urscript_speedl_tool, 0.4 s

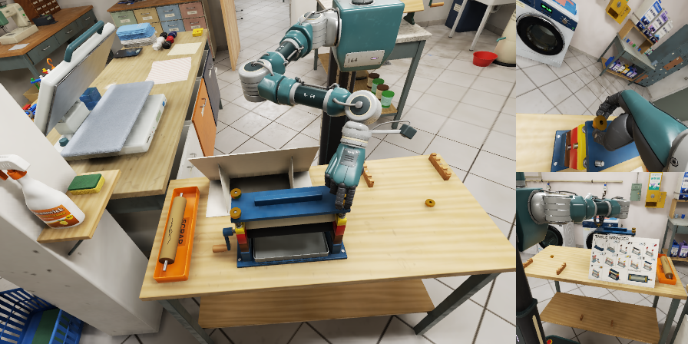R 168 538 421, -2 100 -3, -46 -3 -89, 24, tips 15 28 124, 23 67 125, 7 67 124, -10 42 57, -22 41 52. Base. Camera 1630, -7 71 70, 100 10 0

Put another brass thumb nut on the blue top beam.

speedl(in_tool([0.001, -0.001, 0.022, 0.00, 0.00, 0.00]), a=5)
rq_move(231)
set_thumb([0.000, 0.000, 0.000])
set_index([0.000, 0.000, 0.000])
set_middle([0.000, 0.000, 0.000])
set_ring([0.000, 0.000, 0.000])
set_little([0.000, 0.000, 0.000])
set_base([0.000, 0.000, 0.000])
